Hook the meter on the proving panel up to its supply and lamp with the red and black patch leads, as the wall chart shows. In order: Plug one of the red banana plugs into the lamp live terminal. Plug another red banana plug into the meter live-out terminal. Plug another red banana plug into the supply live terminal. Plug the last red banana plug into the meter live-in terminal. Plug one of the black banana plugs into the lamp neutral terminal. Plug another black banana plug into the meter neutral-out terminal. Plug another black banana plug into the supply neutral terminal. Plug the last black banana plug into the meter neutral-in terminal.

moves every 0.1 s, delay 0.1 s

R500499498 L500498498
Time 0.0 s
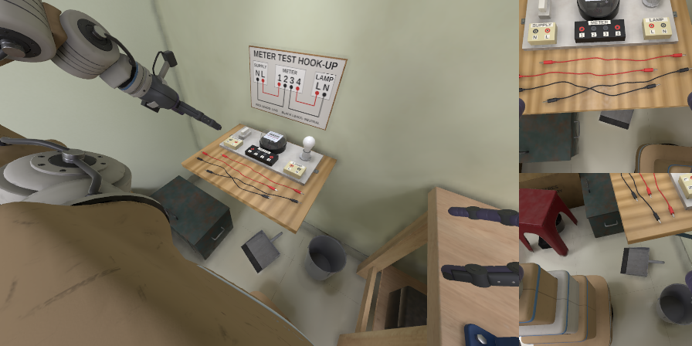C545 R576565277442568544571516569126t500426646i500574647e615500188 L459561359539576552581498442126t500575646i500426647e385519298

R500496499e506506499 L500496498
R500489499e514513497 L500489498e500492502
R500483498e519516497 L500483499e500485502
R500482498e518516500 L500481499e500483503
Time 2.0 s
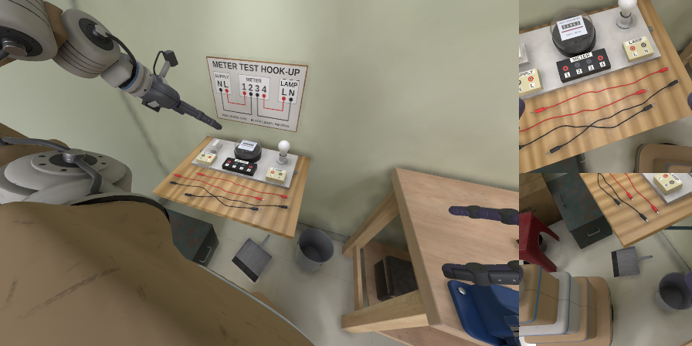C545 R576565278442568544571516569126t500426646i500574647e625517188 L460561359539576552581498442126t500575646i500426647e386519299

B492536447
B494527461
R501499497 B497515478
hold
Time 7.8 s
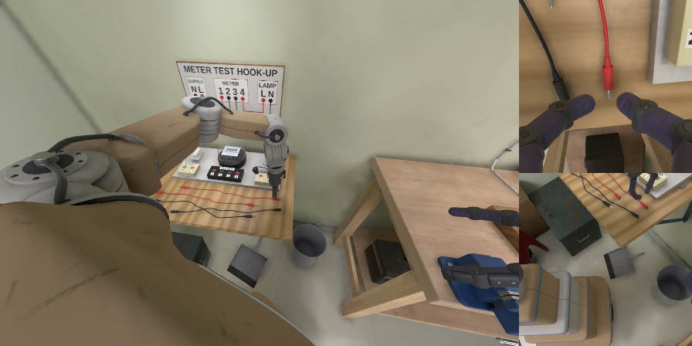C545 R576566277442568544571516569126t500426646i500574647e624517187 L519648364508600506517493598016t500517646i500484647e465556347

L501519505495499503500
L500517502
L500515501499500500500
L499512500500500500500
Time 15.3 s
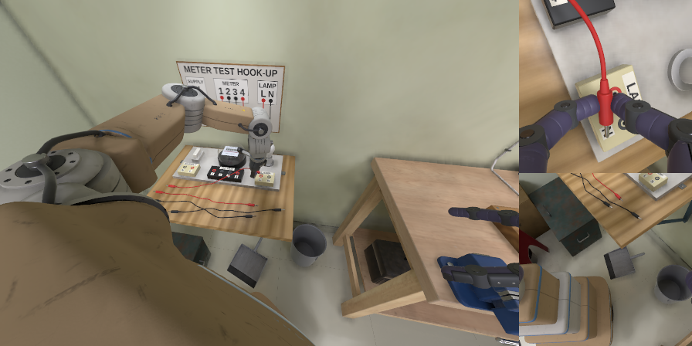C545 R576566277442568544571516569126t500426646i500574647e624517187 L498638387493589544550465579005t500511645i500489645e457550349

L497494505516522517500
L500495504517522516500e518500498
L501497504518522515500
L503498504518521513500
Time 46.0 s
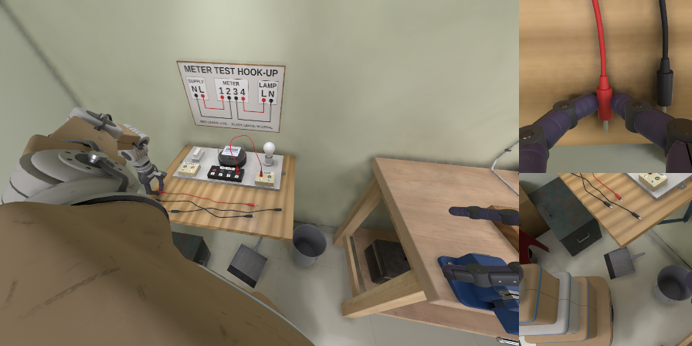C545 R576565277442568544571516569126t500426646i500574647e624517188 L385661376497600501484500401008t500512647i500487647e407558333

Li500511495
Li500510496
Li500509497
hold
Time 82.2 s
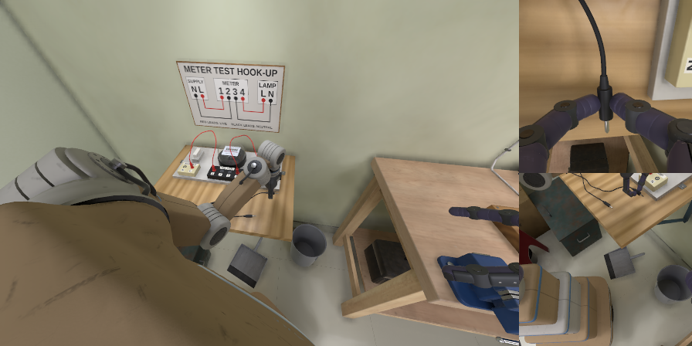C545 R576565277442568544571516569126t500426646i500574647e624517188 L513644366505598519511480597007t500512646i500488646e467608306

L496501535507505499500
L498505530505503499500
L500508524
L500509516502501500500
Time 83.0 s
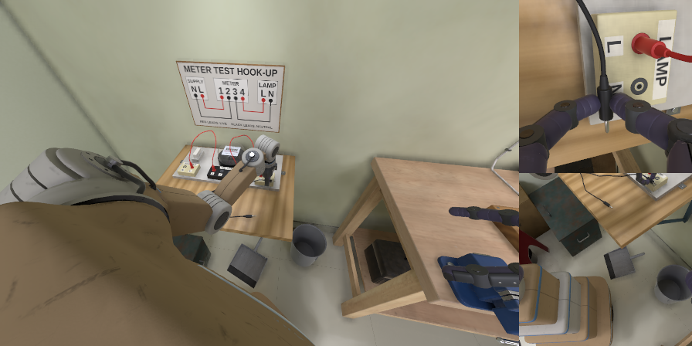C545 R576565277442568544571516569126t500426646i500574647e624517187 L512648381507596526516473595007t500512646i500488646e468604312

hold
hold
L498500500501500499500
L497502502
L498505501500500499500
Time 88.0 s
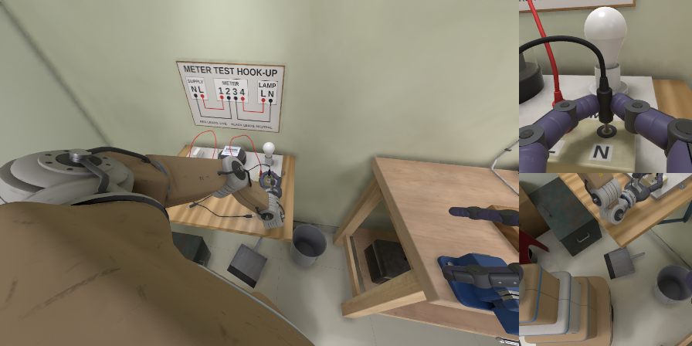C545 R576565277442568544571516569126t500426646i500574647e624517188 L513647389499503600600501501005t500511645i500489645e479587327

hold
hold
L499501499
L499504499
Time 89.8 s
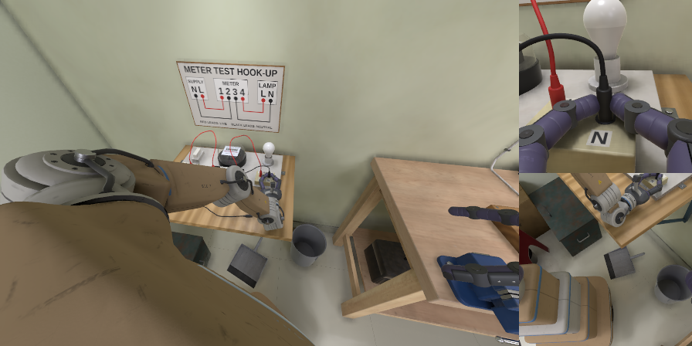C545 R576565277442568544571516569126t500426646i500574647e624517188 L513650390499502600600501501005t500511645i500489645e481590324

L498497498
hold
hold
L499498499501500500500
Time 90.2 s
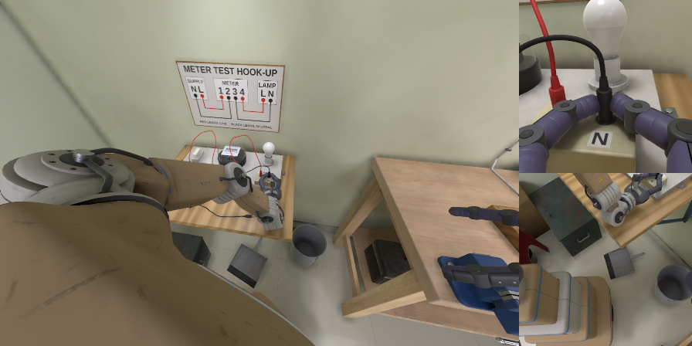C545 R576565277442568544571516569126t500426646i500574647e623517187 L513650389499503600600501501005t500511645i500489645e480590324

Lt500481490i500526486
Lt500493497i500510496
L498499499t500501500i500499500
Lt500503500i500497500
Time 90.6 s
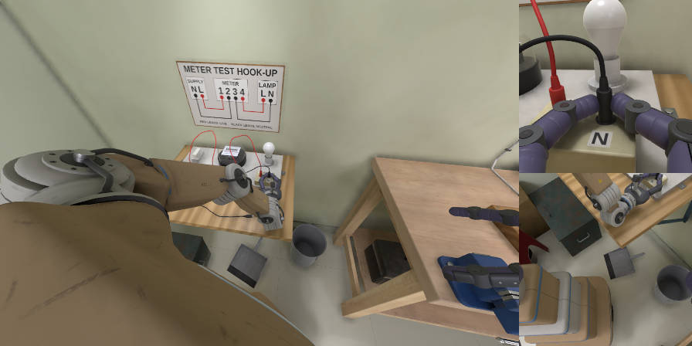C545 R576565277442568544571516569126t500426646i500574647e624517187 L513650389499502600600501501007t500512645i500488646e481590324

L499499498t500504500i500496500
L499499497
L499499496t500503500
L499498494i500498500
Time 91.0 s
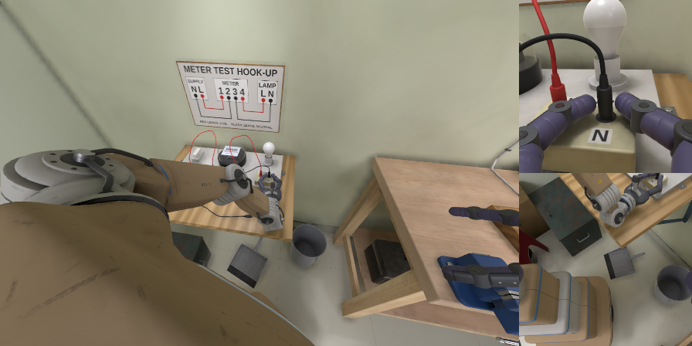C545 R576565277442568544571516569126t500426646i500574647e624517188 L513650389499502600600501501015t500516646i500484646e481590323

L499497490t500502500
L499495485i500498501
L498495483
L499496488
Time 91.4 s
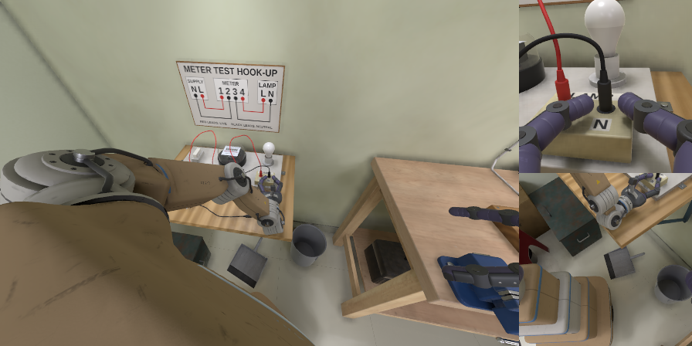C545 R576565277442568544571516569126t500426646i500574647e624517188 L513649383499502600600501501019t500518646i500482646e480590325

L499497495t500501500
hold
hold
L499498497497495500500i500501500
L500498493494490499500t500496499i500507498
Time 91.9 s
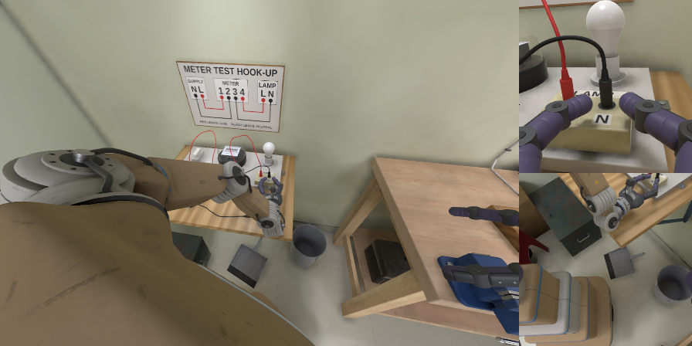C545 R576565277442568544571516569126t500426646i500574647e624517188 L513649382499502600600501501021t500519646i500482647e479589325

L499497493488485496500t500498500i500502500
L498496496483481493500t500495499i500507498
L497495499479479490500t500500501i500498501
L496496498477479487500
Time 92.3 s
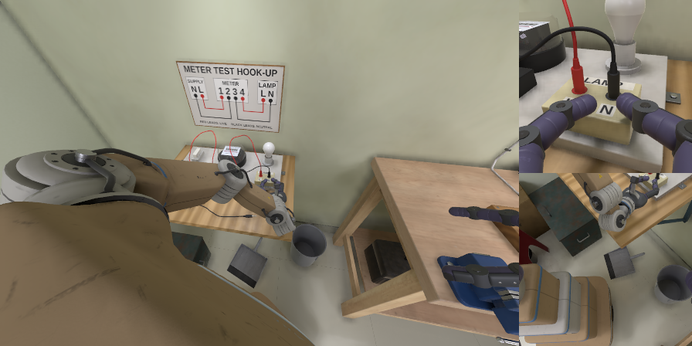C545 R576565277442568544571516569126t500426646i500574647e623517188 L513649380480518596598498520014t500516645i500486646e478589326

L494495498477479484500
L492495499477479482500
L491495498479479480500
L490496498481479479500
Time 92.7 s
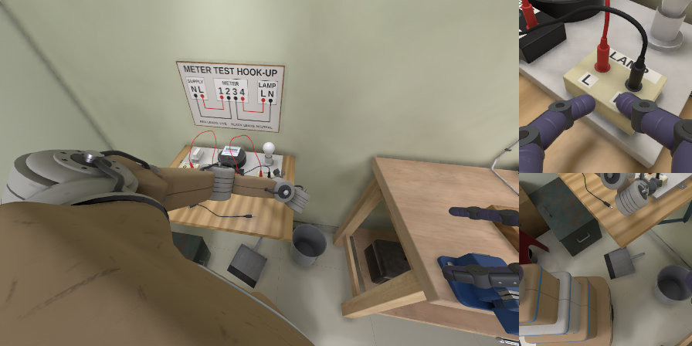C545 R576565277442568544571516569126t500426646i500574647e624517188 L511649379462554575586490551016t500517646i500484647e471592327

L488496497483478478500
L487496496485477477500
L486497496487477476500
L485497495489476476500
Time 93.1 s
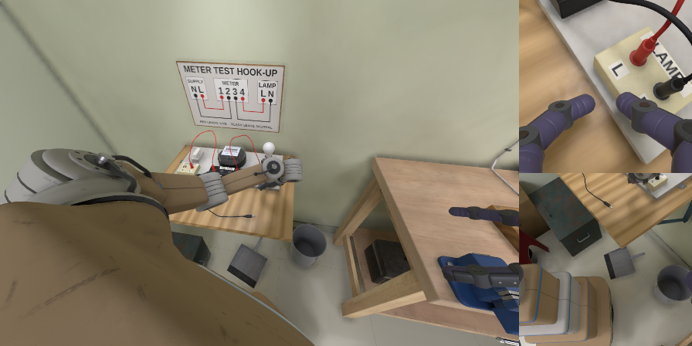C545 R576565277442568544571516569126t500426646i500574647e624517187 L506648377465582545561483577016t500517646i500484647e466598322

L483497494492475476500
L482498493495474476500e489516478
L481499493497473477500
L480498492499472479500
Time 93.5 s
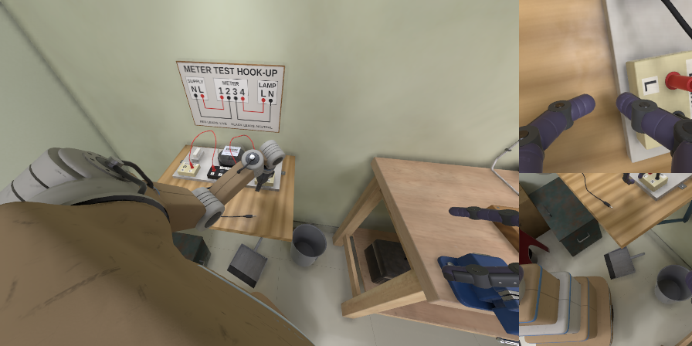C545 R576565277442568544571516569126t500426646i500574647e624517188 L500648374488597523518479596016t500517646i500484647e461607310

L480498491501471481500
L480499491503470482500
L479499490504469483500
L479498490504468485500
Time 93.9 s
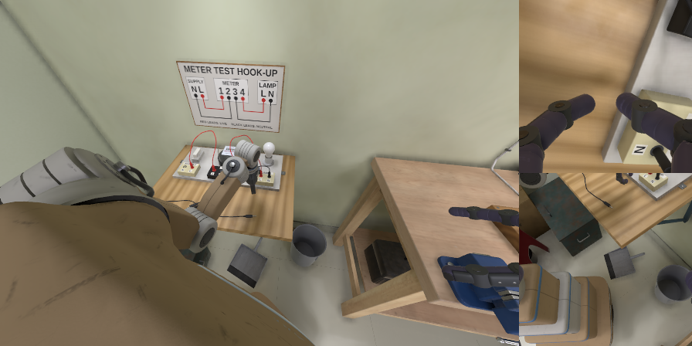C545 R576565277442568544571516569126t500426646i500574647e624517188 L492648370506597524472479594016t500517646i500484647e457612298

L478498489505466487500
L479498490505466489500
L479498490505466491500
L479497491504466492500
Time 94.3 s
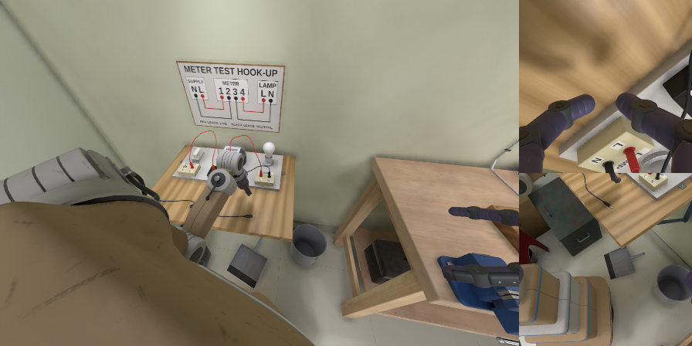C545 R576565277442568544571516569126t500426646i500574647e624517188 L484647367510593534428483567016t500517646i500484647e448615289

L479497491503465493500
L479497491503465494500
L479497491502465495500
L479496491501464494500e467483526
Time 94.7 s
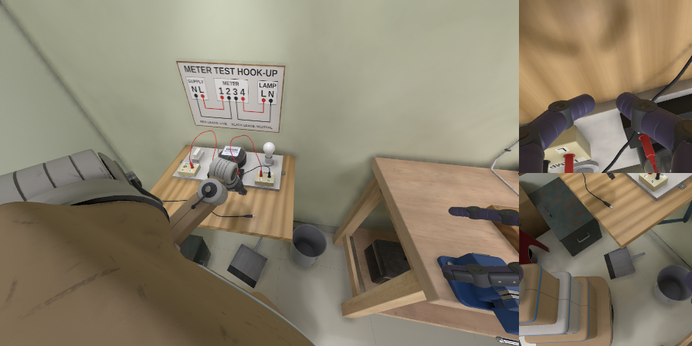C545 R576565277442568544571516569126t500426646i500574647e624517188 L475647363499591542404488524016t500517646i500484647e429611293

L479495492500464494500
L479495493499464494500
L479494493498464493500
L480494494498464493500
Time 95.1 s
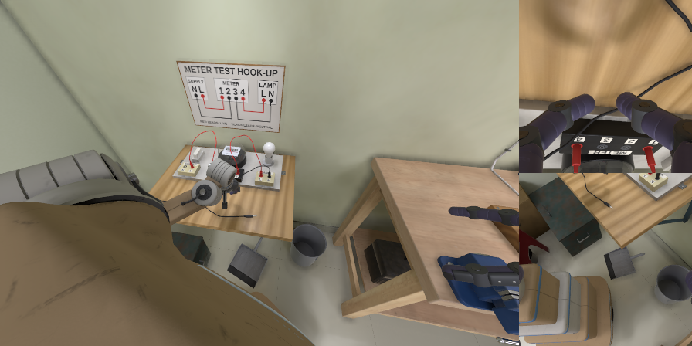C545 R576565277442568544571516569126t500426646i500574647e624517188 L468646361488591539402495480016t500517646i500484647e422606300

L479494494497465492500
L479493495498465491500
L479493494498466490500
L479493495499465490500
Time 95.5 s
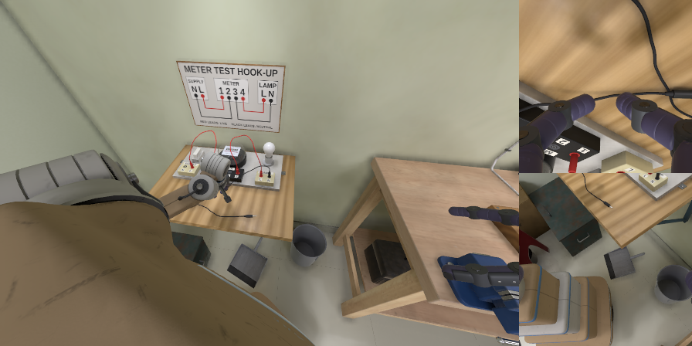C545 R576565277442568544571516569126t500426646i500574647e624517188 L459643358482594529424505436016t500517646i500484647e421605301

L479493496500465489500e504506489
L480493497501466488500e520517474
L479493495502466487500e526520469
L479494495504468488500e520513476
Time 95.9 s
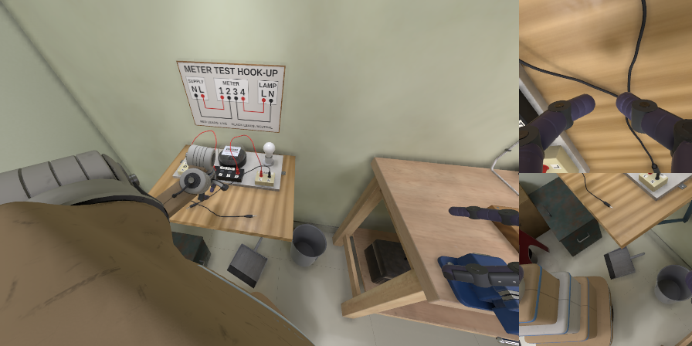C545 R576565277442568544571516569126t500426646i500574647e624517188 L450641356488597519471515405016t500517646i500484647e426610292

L479493497506468488500e510507482
L480494498507468488500
L482494498508469490500
L485496499508470492500
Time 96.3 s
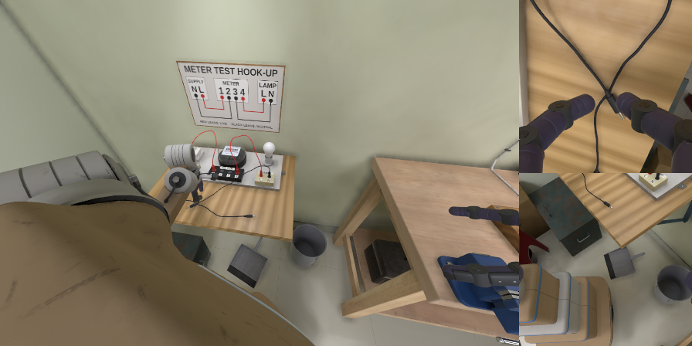C545 R576565277442568544571516569126t500426646i500574647e624517188 L442639355496597523519523405016t500517646i500484647e429612285

L489498500506474496500
L492501500504477498500
L495508503503486500500
L497515504
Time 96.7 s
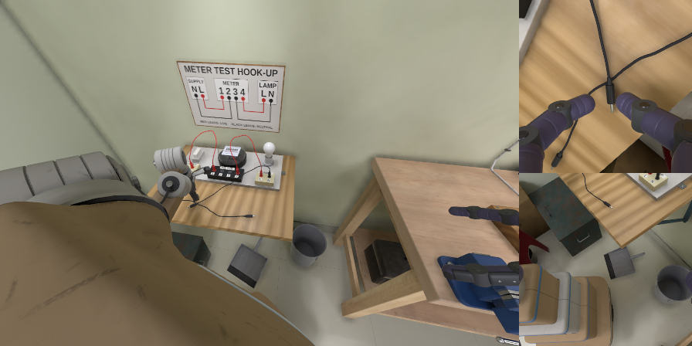C545 R576565277442568544571516569126t500426646i500574647e624517188 L438639356493596529552528420016t500517646i500484647e426611282

L499512503
L499504500500500500500
hold
hold
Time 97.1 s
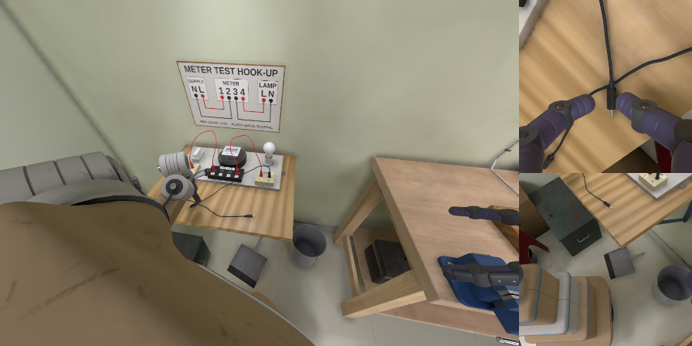C545 R576565277442568544571516569126t500426646i500574647e624517188 L437643357492595529554529421016t500517646i500484647e428612281

hold
hold
L493507501493500499500
L487516502486501498500
L485521502483501497500
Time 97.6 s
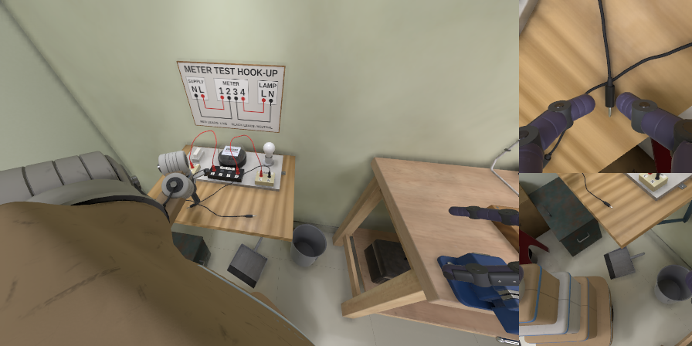C545 R576565278442568544571516569126t500426646i500574647e624517188 L435646358493598520554520418016t500517646i500484647e431612285

L487521502485502497500
L489520501487502498500
L492518500490501499500
L495516499494500500500
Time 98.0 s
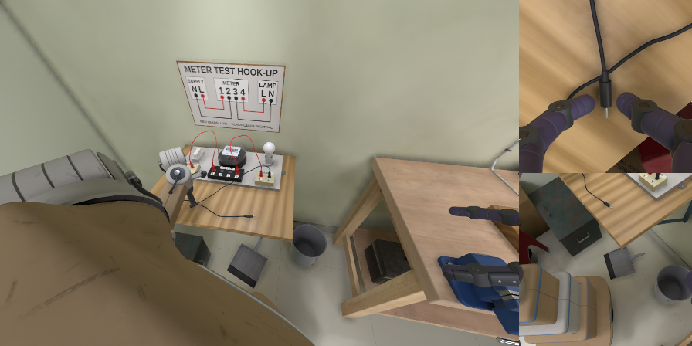C545 R576565277442568544571516569126t500426646i500574647e624517188 L430655357497600501553502415016t500517646i500484647e435612293

L497514499
L499512499
L500509499500500500500
L500504499
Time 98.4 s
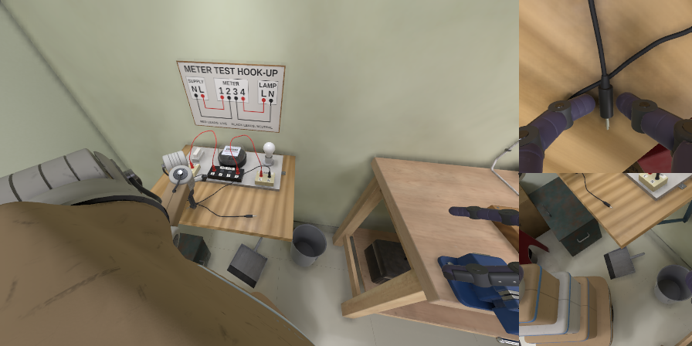C545 R576565277442568544571516569126t500426646i500574647e624517188 L430661358497600498553500415016t500517646i500484647e437612294

hold
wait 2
Lt500495500i500505500
hold
Lt500495500i500505500
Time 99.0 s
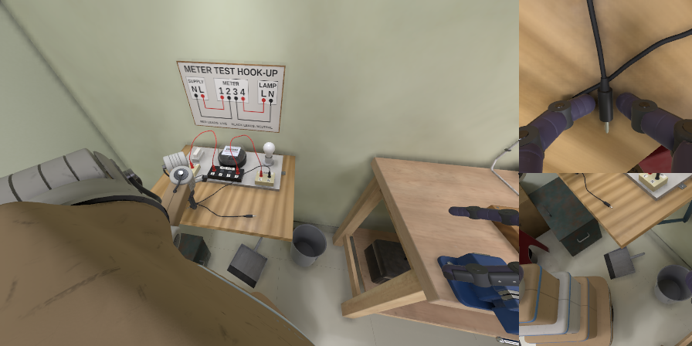C545 R576565277442568544571516569126t500426646i500574647e624517188 L430661358497600498553500415015t500516646i500484647e437612294

Lt500495500i500505500
Lt500497498i500505498
L499501499t500494497i500509496
Lt500493496i500512494
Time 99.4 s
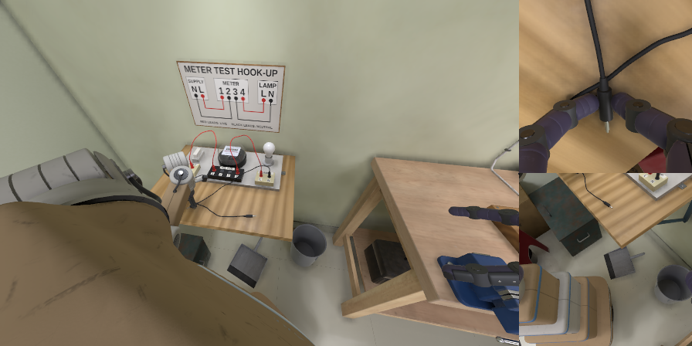C545 R576565277442568544571516569126t500426646i500574647e624517188 L430661358497600498553500415008t500512647i500487647e437612294

Li500511495
hold
Li500510496
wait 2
L503488499501503501500
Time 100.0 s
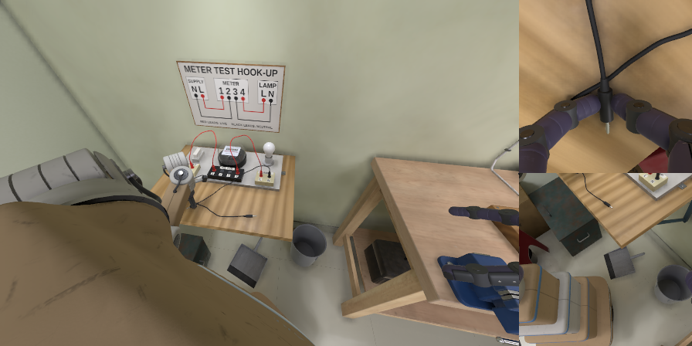C545 R576565277442568544571516569126t500426646i500574647e624517188 L430661358497600498553500415007t500512645i500489646e437612294

L508475499502507501500
L518468500504512502500
L528468503506517503500
L536473509508521503500
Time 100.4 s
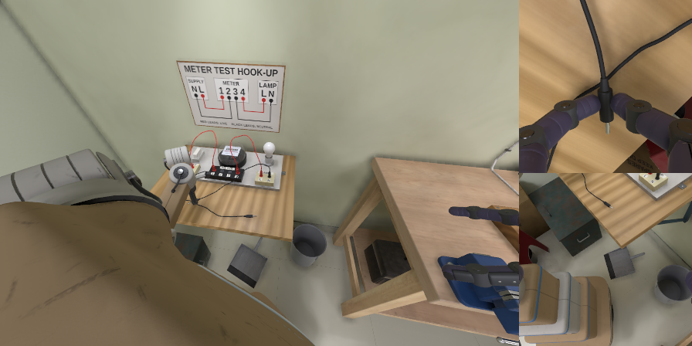C545 R576565277442568544571516569126t500426646i500574647e624517188 L437651358494600504539506408007t500512645i500489646e434612293

L542477517509524502500
L542484526509524501500
L540489534509524501500
L533495537508520500500
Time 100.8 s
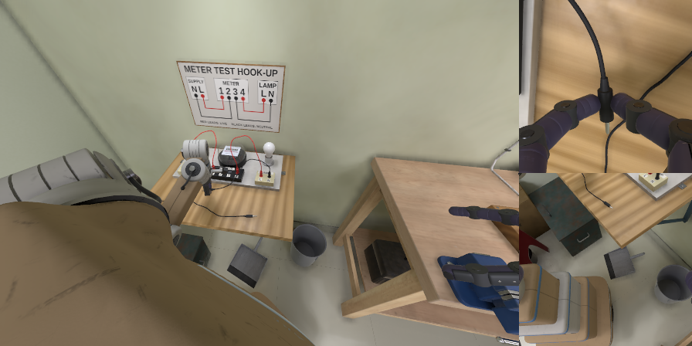C545 R576565277442568544571516569126t500426646i500574647e624517188 L451644367494598517510517402007t500512645i500489646e436612297

L528498538507517499500
L520502536505513499500
L515505532504509499500
L509508525503506499500
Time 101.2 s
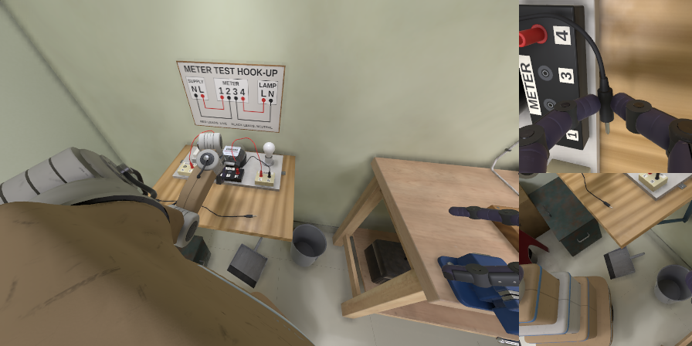C545 R576565277442568544571516569126t500426646i500574647e624517188 L463645384499597526487525404007t500512645i500489646e449609307

L505509518
L502506510502502499500
hold
L500499499501500500500
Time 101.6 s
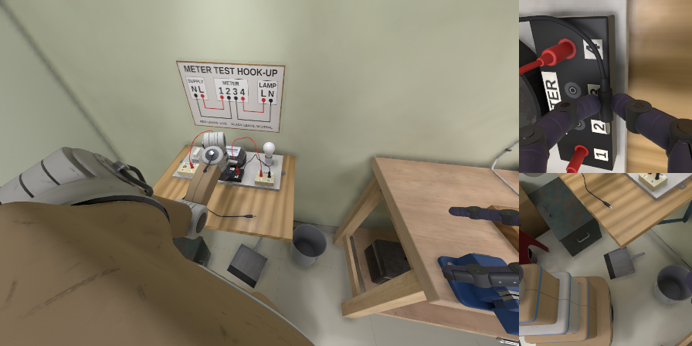C545 R576565277442568544571516569126t500426646i500574647e624517187 L464648389501596528484527405007t500512645i500489646e452608309

hold
hold
L498503501
L498508501500500499500
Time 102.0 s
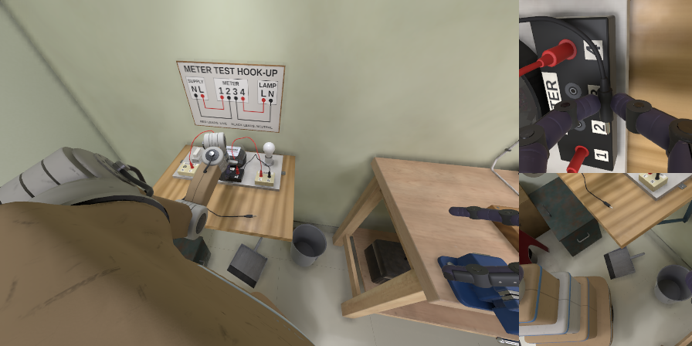C545 R576565277442568544571516569126t500426646i500574647e624517188 L464648389500596528484528405007t500512645i500489646e452608309

L499511500
L500511499
L500508498
hold
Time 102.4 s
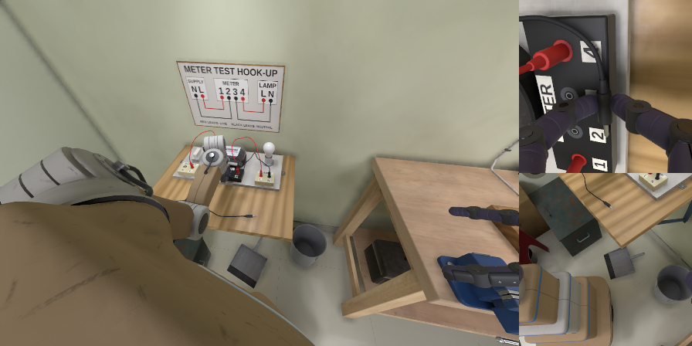C545 R576565277442568544571516569126t500426646i500574647e624517188 L464651391501596529485528405007t500511645i500487646e454609309

hold
L499494499t500492498i500516494
L500482498499499500500t500484493i500527487
L501475497500492497500t500476487i500537477
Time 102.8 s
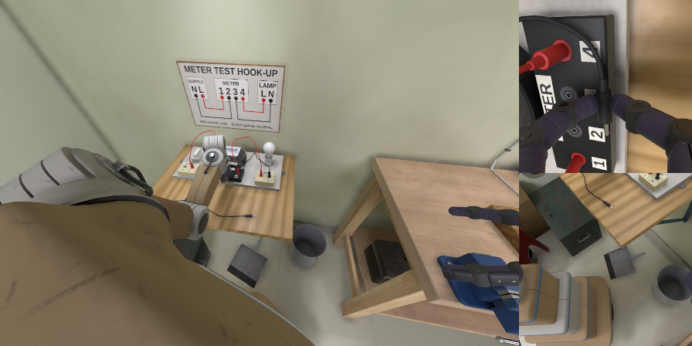C545 R576565277442568544571516569126t500426646i500574647e624517188 L464649390501596528485528405007t500512646i500488646e453609308

L502476494501484495500t500475486
L504481492502476494500i500535478
L506488492504472493500
L507491493505470492500
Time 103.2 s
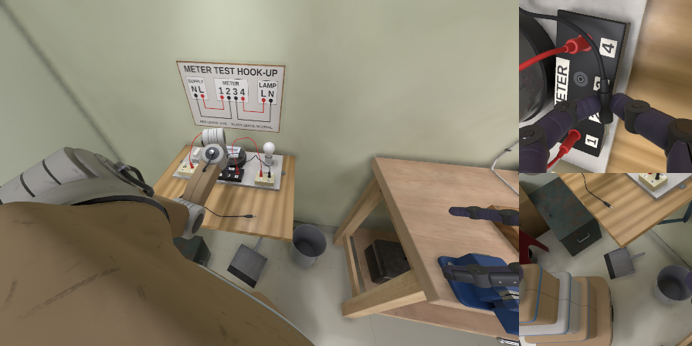C545 R576565277442568544571516569126t500426646i500574647e624517188 L466641388500595532516531406005t500511645i500489646e448608309

L508492494506471491500
L508493495507472491500
L508493496509472490500
L508494497511474488500
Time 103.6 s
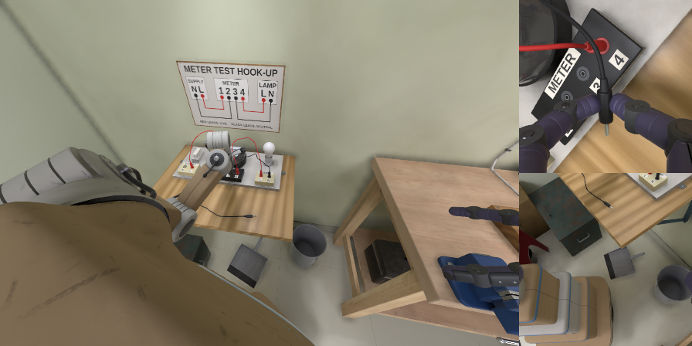C545 R576565277442568544571516569126t500426646i500574647e624517188 L469638386497591541556535425005t500511645i500489646e442608309

L508494499513474487500
L507494500515477487500
L506494502518479488500
L506494503521481487500
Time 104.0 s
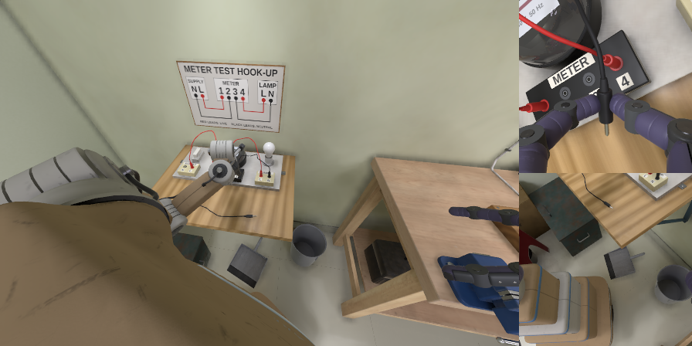C545 R576565277442568544571516569126t500426646i500574647e624517188 L472636387496581558583535456005t500511645i500489646e436607307

L505495504523483487500e491500496
L503495506525488488500e500508482
L501496507527491488500e500511472
L498497509529495488500e490508470
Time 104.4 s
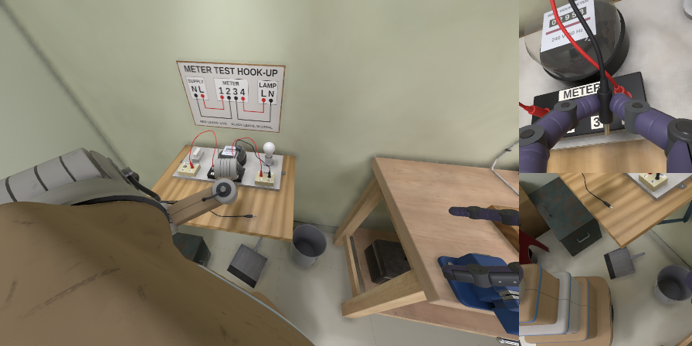C545 R576565277442568544571516569126t500426646i500574647e624517188 L474634390495561579594530482005t500511645i500489646e433608304

L495498510529500488500e482502477
L492500510528506486500e472495483
L488502509525511485500e468490491
L485504507519515486500
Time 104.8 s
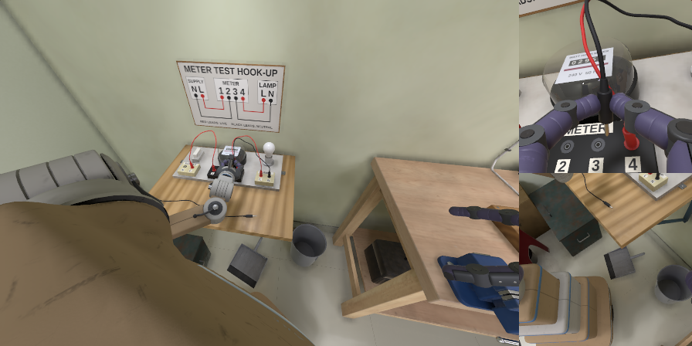C545 R576565277442568544571516569126t500426646i500574647e624517188 L472633395505527596598517490005t500511645i500489646e426609295

L484506506514516487500
L484507504509515489500
L486509501506512491500
L491512499503508494500
